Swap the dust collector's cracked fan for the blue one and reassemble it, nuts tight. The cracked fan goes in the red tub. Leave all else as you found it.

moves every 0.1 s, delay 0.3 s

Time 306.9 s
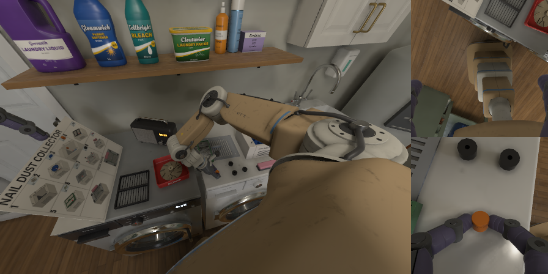C544 R515655346553582523541499409013t500486645i500515646e512555340 L416539280500600500571500571126t500575646i500426647e438477217 E455544

Rt500504499i500492498
R500499498501500500500
Ri500491497
Rt500505498
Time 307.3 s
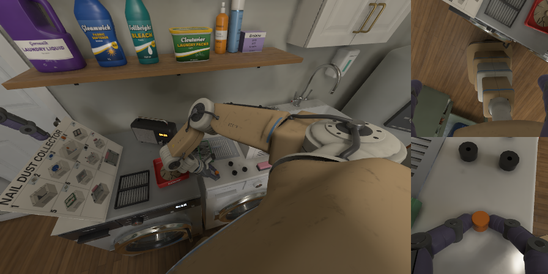C544 R515656346558577527542500409013t500486645i500516646e503559333 L416539280500600500571500571126t500575646i500426647e438477217 E455544

Rt500504499i500494498
Rt500501499i500498499
Rt500499500i500501500
Rt500497500i500503500
Rt500495500i500505500
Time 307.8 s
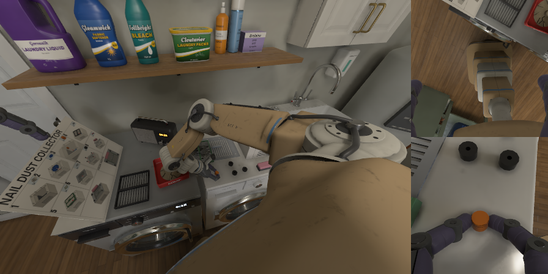C544 R515656346558577527542500409014t500485646i500516646e503560332 L416539280500600500571500571126t500575646i500426647e438477217 E455544

Rt500491500i500508500
Rt500493500i500506500
Rt500496500
Ri500501500
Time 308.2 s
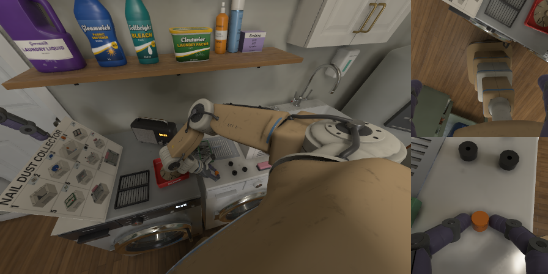C544 R515656345558577527542500409020t500482646i500519647e503560332 L416539280500600500571500571126t500575646i500426647e438477217 E455544

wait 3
R501497499499500501500
R502491500496500506500
R503484501494500513500
R503481501491500519500
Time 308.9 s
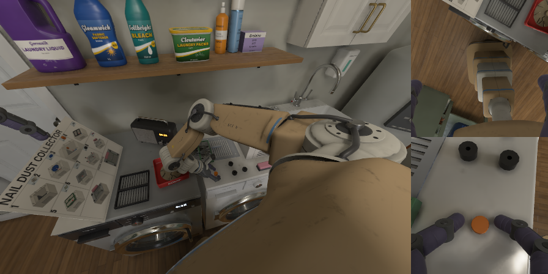C544 R515656345558577527542500409033t500475646i500524647e503560332 L416539280500600500571500571126t500575646i500426647e438477217 E455544

R503483500489500523500
R503486499488501525500
R502489499488501525500e578489520
R501490500489500523500
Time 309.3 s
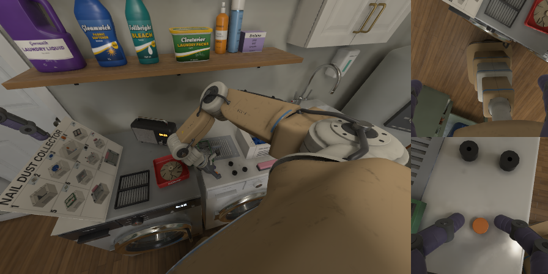C544 R515652346544587520542500409032t500475646i500524647e515550343 L416539280500600500571500571126t500575646i500426647e438477217 E455544

R502492500491500519500
R501494500495500512500
hold
hold
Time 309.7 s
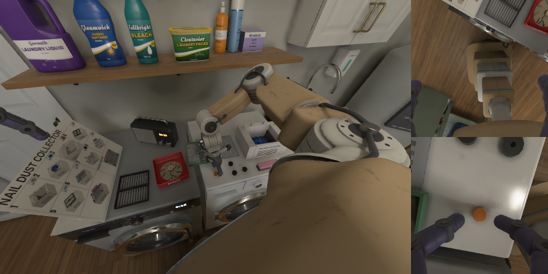C544 R515647345511599504542500409032t500475646i500524647e546543353 L416539280500600500571500571126t500575646i500426647e438477217 E455544

hold
R501511498
R501521497
R500521497
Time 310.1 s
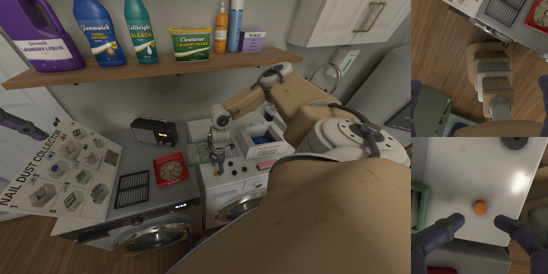C544 R514646345500600500542500409032t500475646i500524647e555542352 L416539280500600500571500571126t500575646i500426647e437477217 E455544

R500514498e497516498
R500507498
R501501498
hold
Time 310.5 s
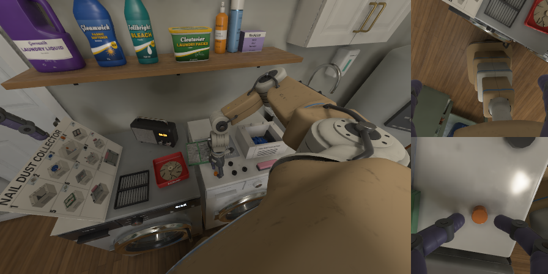C544 R514653345500600500542500409032t500475646i500524647e553546352 L416539280500600500571500571126t500575646i500426647e437477217 E455544

hold
Rt500505500i500495500
hold
Rt500505500i500495500
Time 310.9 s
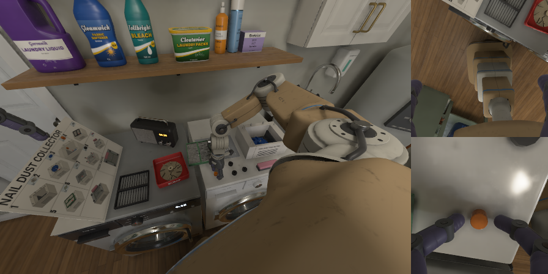C544 R515656345500600500542500409032t500475646i500524647e554549352 L416539280500600500571500571126t500575646i500426647e437477217 E455544

Rt500505500i500495500
Rt500505500i500495500
Rt500505500i500495500
Rt500503500i500498500
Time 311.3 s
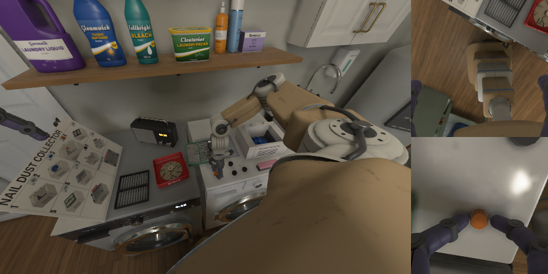C544 R515656345500600500542500409023t500480646i500520647e554549352 L416539280500600500571500571126t500575646i500426647e437477217 E455544

Rt500504498i500492497
Rt500509496i500485494
Rt500513494i500480491
hold
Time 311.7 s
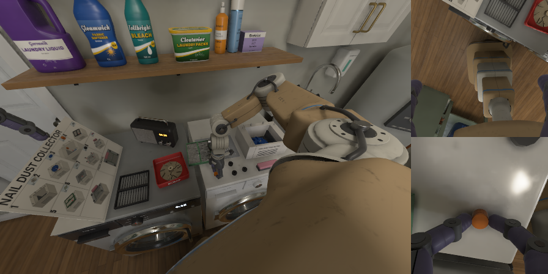C544 R515656345500600500542500409017t500484647i500517647e554549352 L416539280500600500571500571126t500575646i500426647e437477217 E455544

Rt500513495i500481492
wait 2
R500493499
R501486500
R508473504
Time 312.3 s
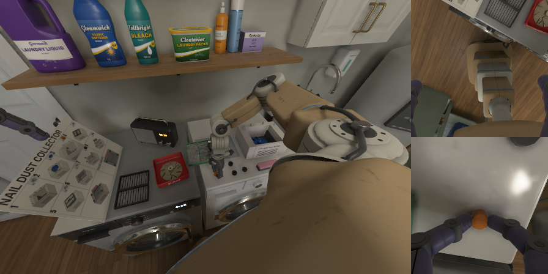C544 R515656345500600500542500409014t500485646i500516646e554549352 L416539280500600500571500571126t500575646i500426647e437477217 E455544

R517461511
R527458518
R535460523
R540465526500501499500
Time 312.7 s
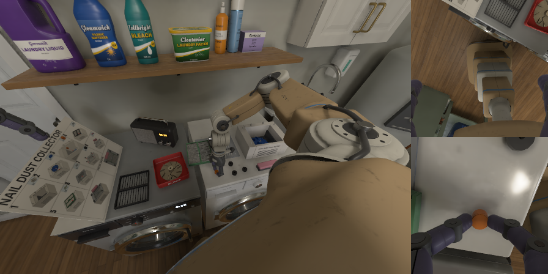C544 R516650346500600500542500409014t500485646i500516646e558546352 L416539280500600500571500571126t500575646i500426647e438477217 E455544

R542469528
R543473530
R545475531
R545479530
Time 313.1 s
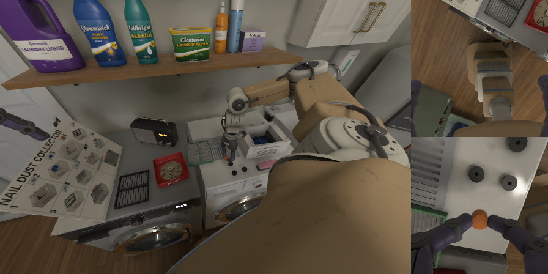C544 R530633356499600500542500409014t500485646i500515646e576538348 L416539280500600500571500571126t500575646i500426647e437477217 E455544

R545481530
R542484528
R540487527500501499500
R540488527
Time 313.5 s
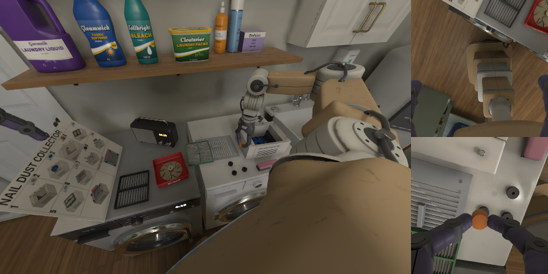C544 R548623369499600500541500409014t500485646i500515646e589538340 L416539280500600500571500571126t500575646i500426647e437477217 E455544

R544489530
R545493531
R544501529
R534506522
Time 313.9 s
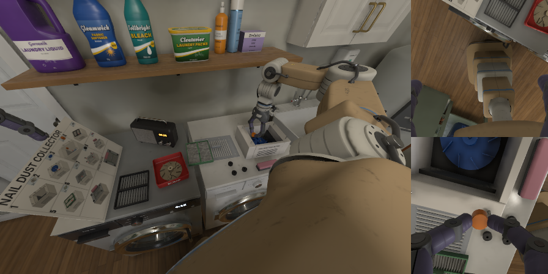C544 R566618382499600499540499409014t500485646i500515646e592537339 L415539280500600500571500571126t500575646i500426647e437477217 E455544

R517509511
R505508502
hold
hold
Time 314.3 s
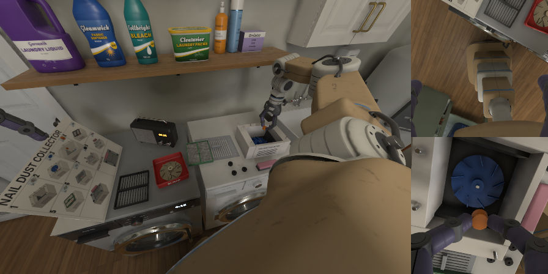C544 R583619394499600498540499408014t500485646i500515646e584535343 L415539280500600500571500571126t500575646i500426647e437477217 E455544

R500498498
hold
R500502498501500500500
R500509498
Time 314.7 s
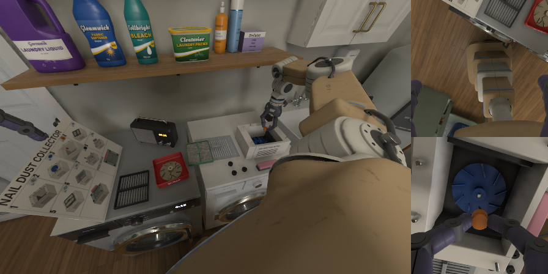C544 R584621395500600499540499409014t500485646i500515646e583536344 L415539280500600500571500571126t500575646i500426647e437477217 E455544

R500517498501500500500
R500522498
R500524498e493515504
R500524497
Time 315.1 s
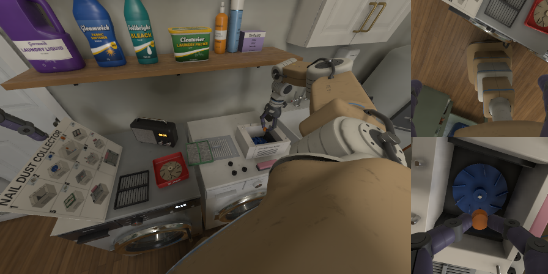C544 R584623395500600500541500409014t500485646i500515646e584537344 L415539280500600500571500571126t500575646i500426647e437477217 E455544

R500523497
R500520498
R500515498
R500508498
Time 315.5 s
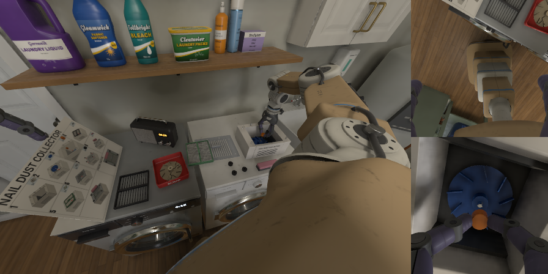C544 R584634395500600500540500409014t500485646i500515646e582542345 L415539280500600500571500571126t500575646i500426647e437477217 E455544

R500505498
R500504498
R499503498
R499502498
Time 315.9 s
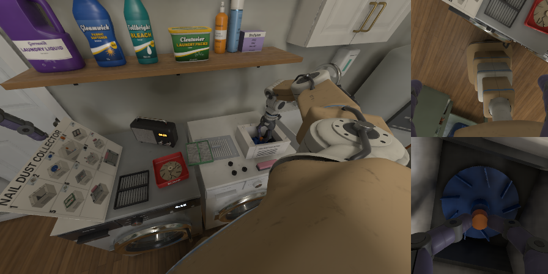C544 R584642395500600500541500409014t500485646i500515646e580545345 L415539280500600500571500571126t500575646i500426647e437477217 E455544

R500501498
hold
hold
hold
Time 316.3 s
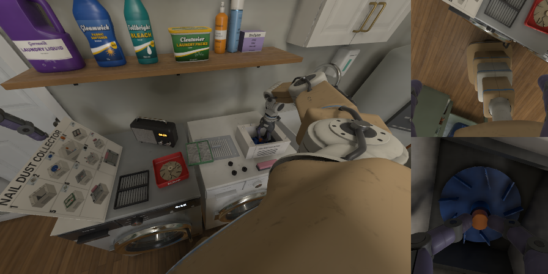C544 R584644395500600500540500409014t500485646i500515646e579547346 L415539280500600500571500571126t500575646i500426647e437477217 E455544

R500499498t500521490i500470485
R500501498t500530482i500457472
R500503498t500531481i500456470
R500503498
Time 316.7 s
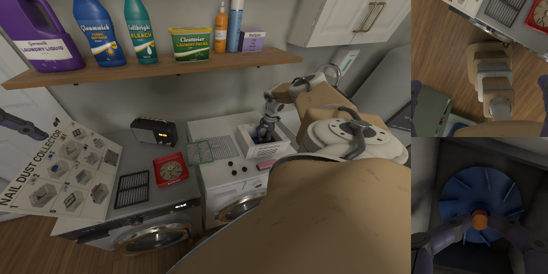C544 R584644395500600500540500409014t500485646i500515646e579547346 L416539280500600500571500571126t500575646i500426647e437477217 E455544

R500504498
R500504497t500529483i500455470
R500504498
hold
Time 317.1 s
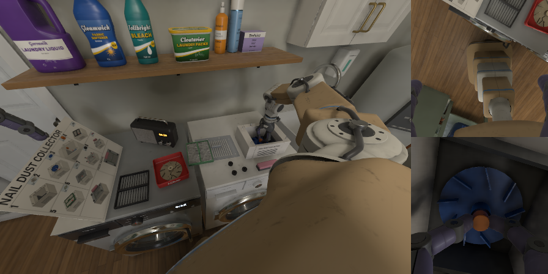C544 R584645396500600501540501409012t500487644i500516646e578548346 L416539280500600500571500571126t500575646i500426647e437477217 E455544

Ri500457472
hold
hold
R500500498
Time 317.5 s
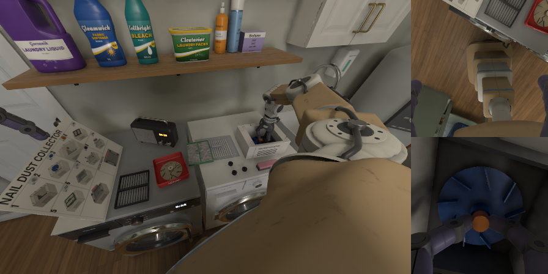C544 R584646396500600500540500408012t500487644i500515645e578548347 L416539280500600500571500571126t500575646i500426647e437477218 E455544

R500498498
R501497498
hold
R501496498
R501496498
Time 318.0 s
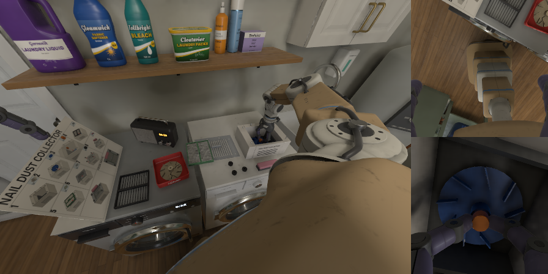C544 R584646396500600500540500409012t500487645i500515645e578548346 L416539280500600500571500571126t500575646i500426647e437477218 E455544

Ri500456470
hold
hold
Rt500516493i500475488
